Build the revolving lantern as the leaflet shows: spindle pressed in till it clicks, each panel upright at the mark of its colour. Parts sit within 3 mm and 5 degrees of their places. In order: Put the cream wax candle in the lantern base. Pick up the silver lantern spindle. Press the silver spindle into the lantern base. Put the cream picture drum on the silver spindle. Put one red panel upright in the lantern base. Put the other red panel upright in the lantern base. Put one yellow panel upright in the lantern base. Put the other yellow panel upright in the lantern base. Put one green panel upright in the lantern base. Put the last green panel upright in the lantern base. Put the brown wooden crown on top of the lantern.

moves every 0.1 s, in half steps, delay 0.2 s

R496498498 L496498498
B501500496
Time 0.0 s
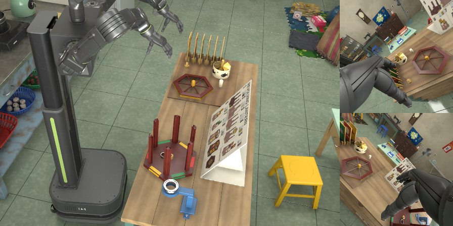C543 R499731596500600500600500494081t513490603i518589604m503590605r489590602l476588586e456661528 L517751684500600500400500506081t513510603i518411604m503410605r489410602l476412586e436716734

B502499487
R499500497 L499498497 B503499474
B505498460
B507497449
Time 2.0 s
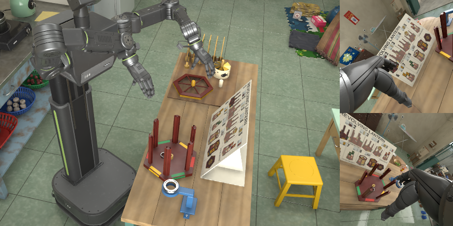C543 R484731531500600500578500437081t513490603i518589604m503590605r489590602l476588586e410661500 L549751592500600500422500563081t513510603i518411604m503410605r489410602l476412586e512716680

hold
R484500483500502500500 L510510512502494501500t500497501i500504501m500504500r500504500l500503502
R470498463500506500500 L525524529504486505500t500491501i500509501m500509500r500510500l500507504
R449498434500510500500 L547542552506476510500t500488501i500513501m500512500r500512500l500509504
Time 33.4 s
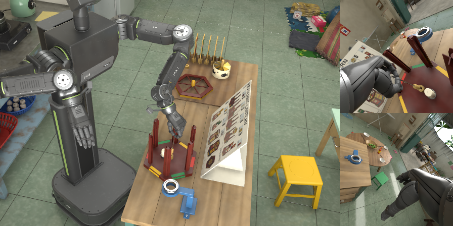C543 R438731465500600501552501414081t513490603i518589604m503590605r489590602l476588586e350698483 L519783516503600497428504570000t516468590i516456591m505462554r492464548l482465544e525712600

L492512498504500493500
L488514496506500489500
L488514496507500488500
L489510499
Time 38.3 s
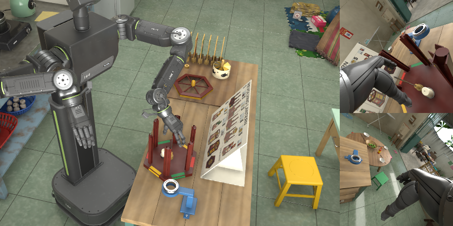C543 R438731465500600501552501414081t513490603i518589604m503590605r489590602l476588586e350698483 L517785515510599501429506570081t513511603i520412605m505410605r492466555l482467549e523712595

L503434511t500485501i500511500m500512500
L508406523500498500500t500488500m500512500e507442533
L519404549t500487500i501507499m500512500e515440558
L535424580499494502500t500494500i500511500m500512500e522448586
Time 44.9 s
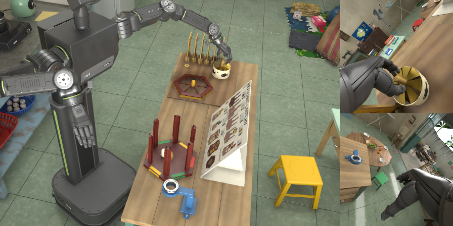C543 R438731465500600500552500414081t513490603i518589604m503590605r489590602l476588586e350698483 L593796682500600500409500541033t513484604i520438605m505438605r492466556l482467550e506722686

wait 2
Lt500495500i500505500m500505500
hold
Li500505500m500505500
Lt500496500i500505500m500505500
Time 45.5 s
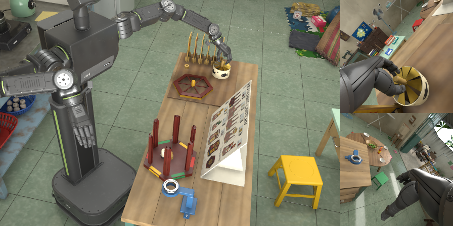C543 R438731465500600500552500414081t513490603i518589604m503590605r489590602l476588586e350698483 L594796682500600500409500541028t513481604i520441605m505441605r492466556l482467550e506722686

Li500505500m500505500
Lt500497500i500505500m500505500
Lt500497500i500505500m500505500
Lt500496500i500505500m500505500
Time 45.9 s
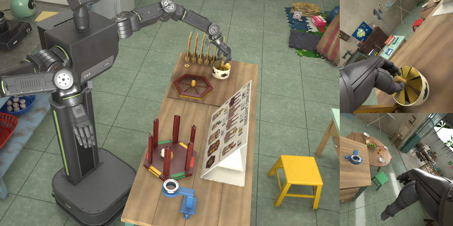C543 R438731465500600500552500414081t513490603i518589604m503590605r489590602l476588586e350698483 L594796682500600500409500541017t513477604i520447605m505447605r492466556l482467550e506722686

Li500505500m500505500
Lt499501500i500506500m500500499
Lm500500499
Lt500494499i499502499m500504499r500500499l500500499
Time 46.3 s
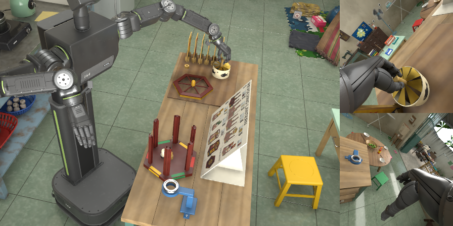C543 R438731465500600500552500414081t513490603i518589604m503590605r489590602l476588586e350698483 L594796682500600500409500541011t513475605i520452606m505451606r492466556l482467550e506722686

Lt501491498m500505499r500500497l500500498
Lt501492498m500504499
L498488499l500500498
L496468498r500500498l500500498
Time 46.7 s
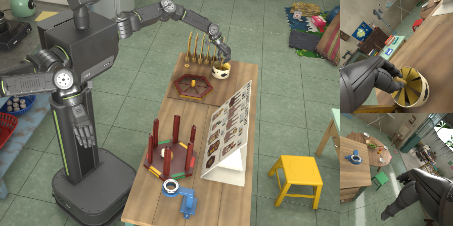C543 R438731465500600500552500414081t513490603i518589604m503590605r489590602l476588586e350698483 L593796682500600500409500541009t513475604i520454605m506451606r492466553l482467549e506722686

L496436498i500502499
L497400501t500494499m499505498r500499498l500499498
L496374503
L496360503t500493498
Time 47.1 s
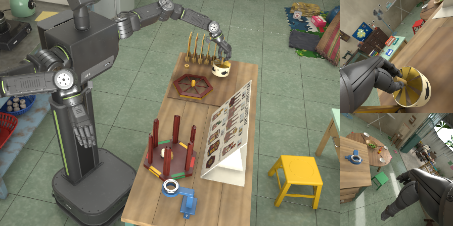C543 R438731465500600500552501414081t513490603i518589604m503590605r489590602l476588586e350698483 L594788681500600500409500541009t513474604i520454605m505451606r492466551l482467546e503722689

L495356502t500492498m500505498r500500499l501500499
L494354494r500500498
L484366475i499502499m500506497l500499499
L469392443500500500500r499499499
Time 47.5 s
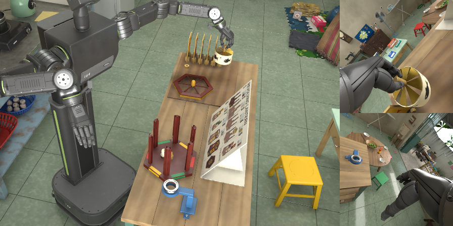C543 R438731465500600500552500414081t513490603i518589604m503590605r489590602l476588586e350698483 L593765682500600500409500541009t513474604i520454605m505451606r492465550l482466545e499721692

L454424412
L444454388
L440476375
L436490369
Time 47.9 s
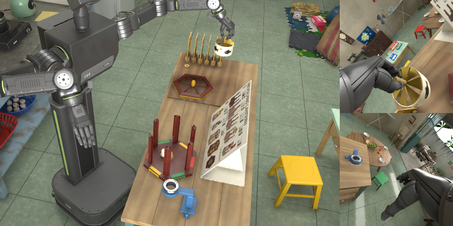C543 R438731465500600500552500414081t513490603i518589604m503590605r489590602l476588586e350698483 L588750670501600500409501540008t513474604i519454605m505451606r491464549l482465544e495721694

L435496368
L433498367
L433496367e511498492
L433498367e525498484
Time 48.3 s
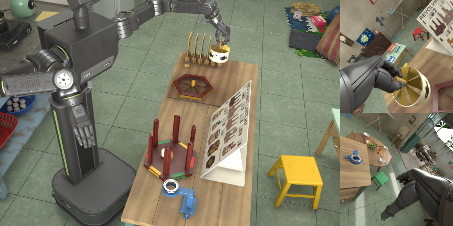C543 R438731465500600500552501414081t513490603i518589604m503590605r489590602l476588586e350698483 L578749649501600501408501540008t513474604i519454605m505451606r491464549l482465544e494721695

L435498368
L435498368
L435498368
L435496368
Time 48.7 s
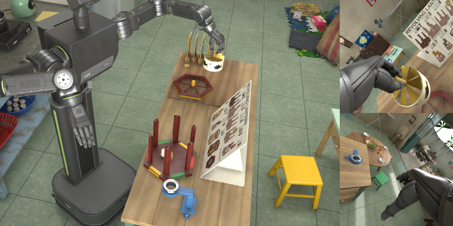C543 R438731465500600500552500414081t513490603i518589604m503590605r489590602l476588586e350698483 L568748627501600500409501540008t513474604i519454605m505451606r491464549l482465544e498720692

L434496369t499492498i500501500m500506497r500500499l500500499
L435496370
L435496370
L437496371e568464414
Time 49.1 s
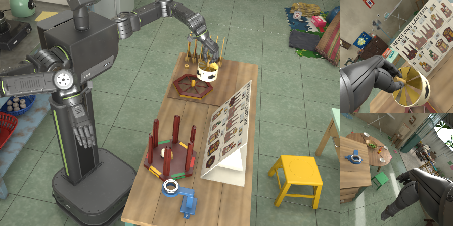C543 R438731465500600500552500414081t513490603i518589604m503590605r489590602l476588586e350698483 L558748605501600500409500541009t513474605i520454605m505451605r491464548l481465544e508716684

L437496371e569462405
L436494373e564450393
L434494372e556436382
L434494372e544422374
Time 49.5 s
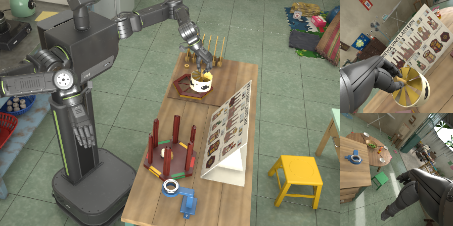C543 R438731465500600500552500414081t513490603i518589604m503590605r489590602l476588586e350698483 L549748584500600500409500541009t513474605i520454605m505451605r491465548l481465544e519710669

L436494373e531410365
L438496374e515402358
L438496374e498398351
L438496374e479398348
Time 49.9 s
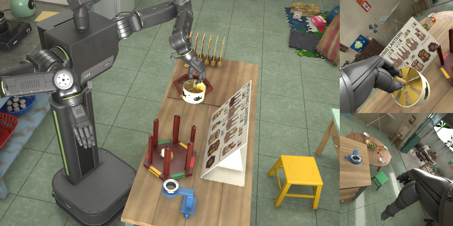C543 R438731465500600500552500414081t513490603i518589604m503590605r489590602l476588586e350698483 L539747562500600500409500541009t513474605i520454605m505451605r491465548l481465544e526697648

L438496374e468414347
L438496374e464442351
L438498374e462468355
L436500373e451476358
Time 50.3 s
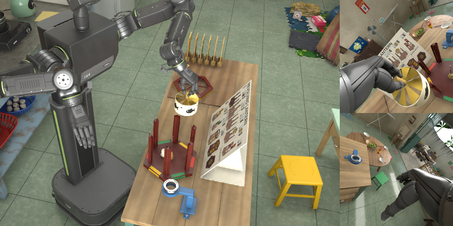C543 R438731465500600500552500414081t513490603i518589604m503590605r489590602l476588586e350698483 L529747541500600501409500541009t513474605i520454605m505451605r491465548l481465544e522682623

L440504382e449484371
L447504399
L461508425
L474514452
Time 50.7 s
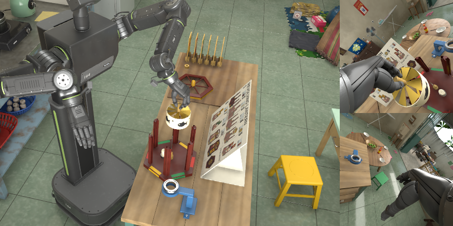C543 R438731465500600500552501414081t513490603i518589604m503590605r489590602l476588586e350698483 L521747523500600501409500540009t513474605i520454605m505451605r491465548l481465544e516679605

L486518475
L494516490
hold
L499506502
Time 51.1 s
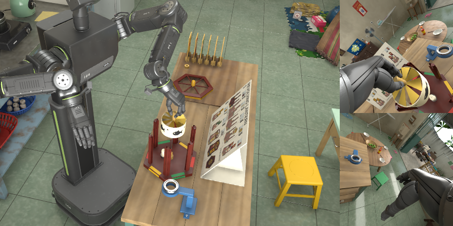C543 R438731465500600501552501414081t513490603i518589604m503590605r489590602l476588586e350698483 L516750514500600500409500541009t513474605i520454605m505451605r491465548l481465544e512681594

hold
hold
hold
hold
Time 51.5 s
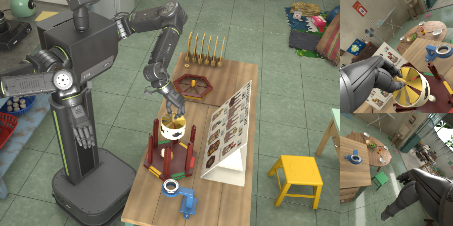C543 R438731465500600501552501414081t513490603i518589604m503590605r489590602l476588586e350698483 L516751514500600500409500541009t513474605i520454605m505451605r491465548l481465544e512681594

hold
hold
L502498505
L501498507
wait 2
L500500504
hold
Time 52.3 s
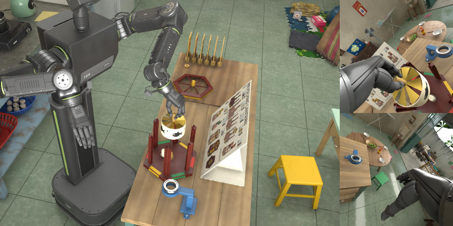C543 R438731465500600501552501414081t513490603i518589604m503590605r489590602l476588586e350698483 L516751514500600500409500541009t513474605i520454605m505451605r491465548l481465544e513681594

hold
L499516502501500498500
L500536500
L501566498e499530472
L501586498499500497500
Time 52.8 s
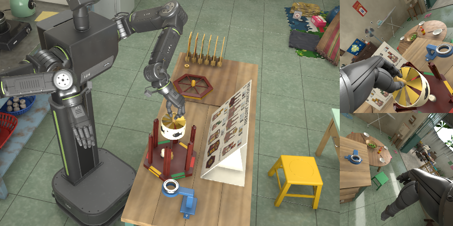C543 R438731465500600501552501414081t513490603i518589604m503590605r489590602l476588586e350698483 L516753514501600500409501541009t513474605i520454605m505451605r491465548l481465544e513682593

L500586500
L499572502e510548481
L498552504e513544489
L500538504e514542494
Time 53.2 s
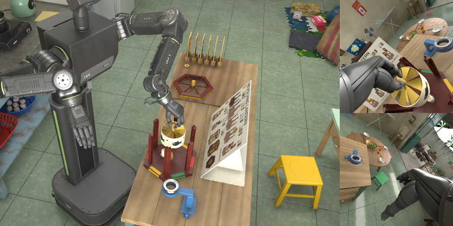C543 R438731465500600501552501414081t513490603i518589604m503590605r489590602l476588586e350698483 L517766513502600500409502541009t513474605i520454605m505451605r491465548l481465544e513689589

R500498504 L500528504
L501524503
L501524503
L501524503
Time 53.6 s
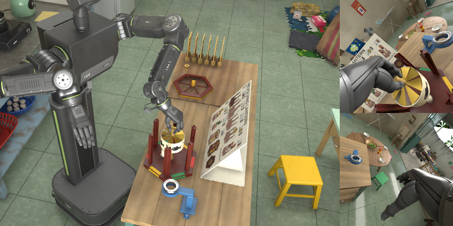C543 R438731465500600501552500414081t513490603i518589604m503590605r489590602l476588586e350698483 L517772514502600500409502541009t513474605i520454605m505451605r491465548l481465544e515694589

L500524504
L500522504
L500518504
L499512502t498493498
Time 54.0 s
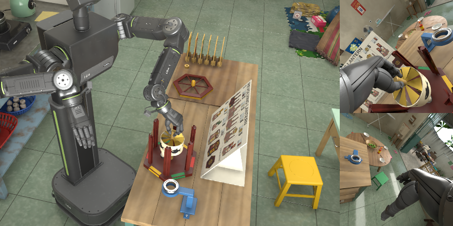C543 R438731465500600501552501414081t513490603i518589604m503590605r489590602l476588586e350698483 L517776514502600500409502541009t513474605i520454605m505451605r491465548l481465544e516697588

L499506502t498495499m500505498r500500501l501501501
hold
Lt499494498r500500502
L500500504t499493498i501500500l500500501
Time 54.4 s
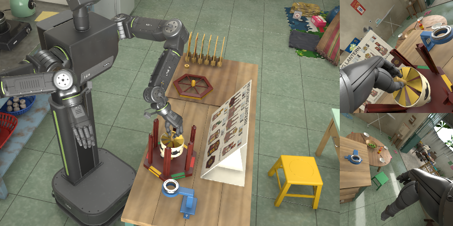C543 R438731465500600501552501414081t513490603i518589604m503590605r489590602l476588586e350698483 L517778513502600500409502541009t512475605i520454605m506451605r491465549l482466544e516698587

hold
hold
Lt500497499m500503499
L501498503t500501500i499500500m500501500
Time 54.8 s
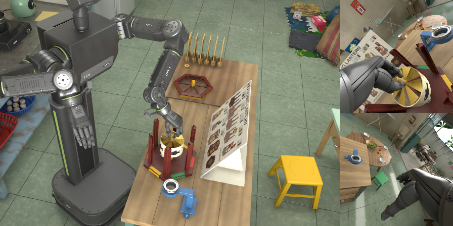C543 R438731465500600501552501414081t513490603i518589604m503590605r489590602l476588586e350698483 L517778514502600500409502541009t512475605i521454605m506451606r491465550l482466545e516698587

L501496503i499499500m500499500
L501490503t500501500i500498500m500498500
L499472502t500502500i500497500m500497500
L502450510t500503500i500497500m500497500
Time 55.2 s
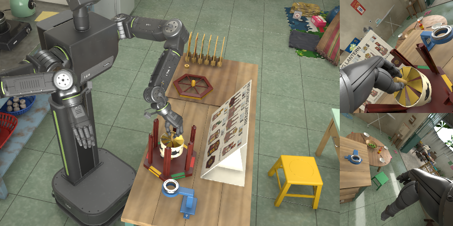C543 R438731465500600501552501414081t513490603i518589604m503590605r489590602l476588586e350698483 L517778514502600500409502541012t513476605i520453605m506450606r491465550l482466545e516698587

L518436539i500495500m500496500e512456545
L537436574t500499500i500494500r500500502l500500501e525450577
L554454606l500500502e536458603
L564474622t500498500m499500499l500500502e541472619
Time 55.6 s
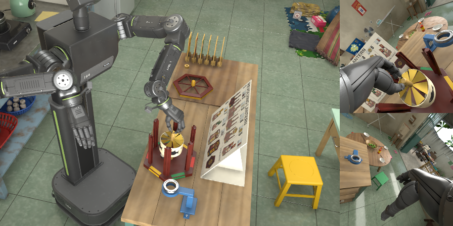C543 R438731465500600501552501414081t513490603i518589604m503590605r489590602l476588586e350698483 L519769518502600500409502541019t512479605i520448605m506446606r491465550l481466546e518692594

L566488631r500500502e539486627
L567496633t500499500l500500501e533496633
L566498635r500500502l500500501e529514645
L566498635e523532653
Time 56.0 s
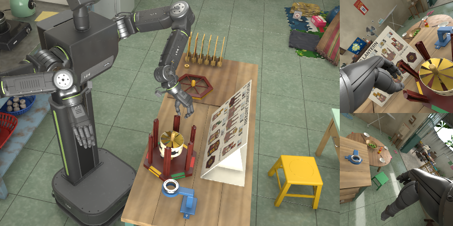C543 R438731465500600501552501414081t513490603i518589604m503590605r489590602l476588586e350698483 L528766535502600500409502541019t513477605i520445605m505446605r491465553l481466547e523688609

L563498636l501500501e515550660
L563498636r500501501e503562665
L563498636502498501500e489574660
L561500637502496501500l500501501e473572656
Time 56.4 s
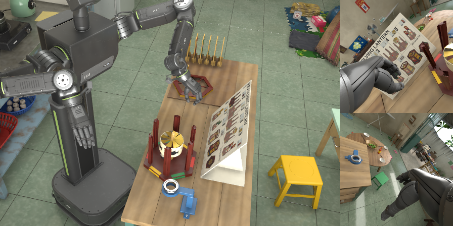C543 R438731465500600501552501414081t513490603i518589604m503590605r489590602l476588586e350698483 L540765560502600500409502541018t513476605i520445605m505446605r491465554l482466549e527695641

L559500636r500501501e459576644
L556500637500494500500
L555498638500494500500
L554498637500494500500
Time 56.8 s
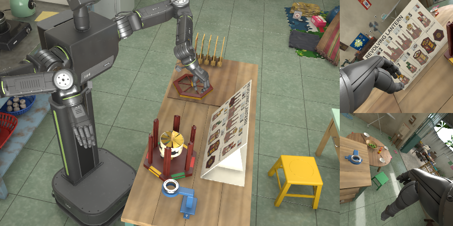C543 R438731465500600501552501414081t513490603i518589604m503590605r489590602l476588586e350698483 L550765582501600500408501540018t513476605i520445605m505446605r491466556l482467550e521707666

L553498639502494501500
L551498638503494499500
L548498639503492499500
L545498640
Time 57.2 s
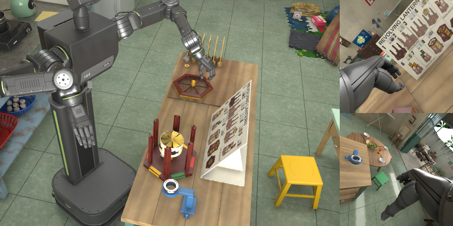C543 R438731465500600501552501414081t513490603i518589604m503590605r489590602l476588586e350698483 L559765605501600500407501537018t513476605i520445605m505446605r491466556l482467550e508718684

L545498642500494500500
L543498641500494500500
L540498642500492500500
L538498641e447530526
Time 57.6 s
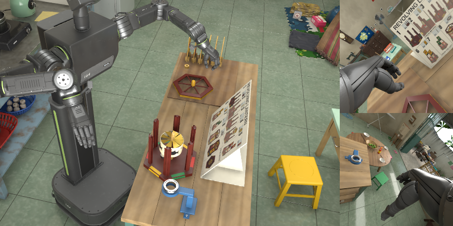C543 R438731465500600501552501414081t513490603i518589604m503590605r489590602l476588586e350698483 L567765628501600500406501533018t513476605i520445605m505446605r491466556l482467550e496726693

L537496642501494498500e456530519
L537496642501494498500
L535498643502492501500
L532496644
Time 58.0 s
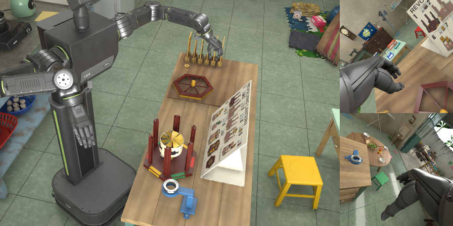C543 R438731465500600501552501414081t513490603i518589604m503590605r489590602l476588586e350698483 L573764648501600500405501530018t513476605i520445605m505446605r491466556l482467550e489729697

L530496643502494501500e489508503
L530496643501494498500e496508500
L530496643501492498500e506504497
L527498644
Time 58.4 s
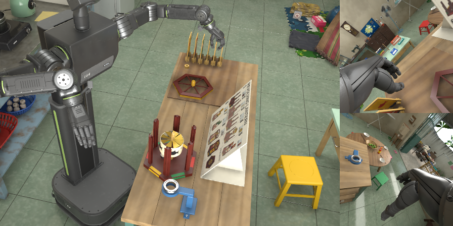C543 R438731465500600501552500414081t513490603i518589604m503590605r489590602l476588586e350698483 L579764674500600500404500527018t513476605i520445605m505446605r491466556l482467550e485732698

L527498644503494499500
L526498638503494499500
L524500621503494499500
L518502598
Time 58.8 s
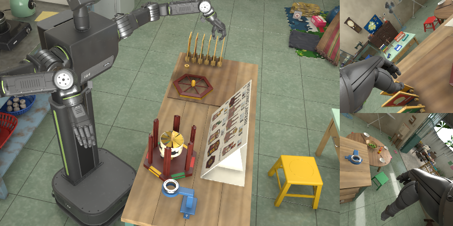C543 R438731465500600500552500414081t513490603i518589604m503590605r489590602l476588586e350698483 L583764695500600499403500524018t513476605i520445605m505446605r491466556l482467550e487731697

L512508567503496499500
L506512540
L502510517
L500506504
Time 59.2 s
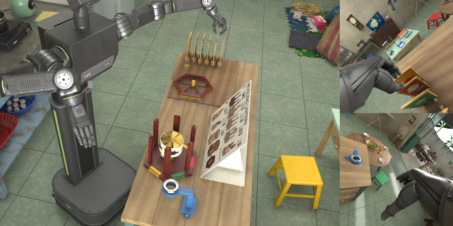C543 R438731466500600500552500414081t513490603i518589604m503590605r489590602l476588586e350698483 L586766711500600500402500522018t513476605i520445605m505446605r491466556l482467550e494727694

hold
L498500499
hold
hold
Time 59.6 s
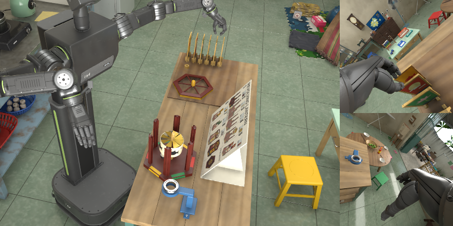C543 R438731465500600500552500414081t513490603i518589604m503590605r489590602l476588586e350698483 L586767712500600500402500521018t513476605i520445605m505446605r491466556l482467550e495727694

hold
hold
hold
L496496498
L496496495
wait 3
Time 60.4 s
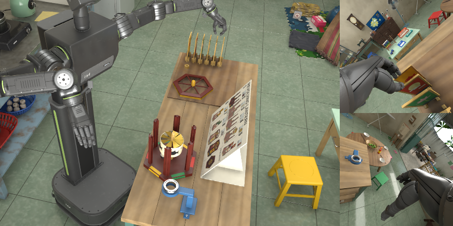C543 R438731465500600500552500414081t513490603i518589604m503590605r489590602l476588586e350698483 L586767712500600501402500522018t513476605i520445605m505446605r491466556l482467550e494727694

L494522499
L492548498498502499500
L492562498
L494562499
L496546500
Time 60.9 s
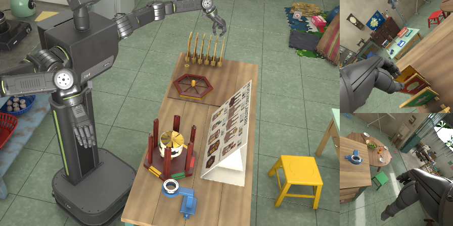C543 R438731465500600500552500414081t513490603i518589604m503590605r489590602l476588586e350698483 L586771711500600500402500522018t513476605i520445605m505446605r491466556l482467550e494729694

L497530501500500500500
hold
hold
hold
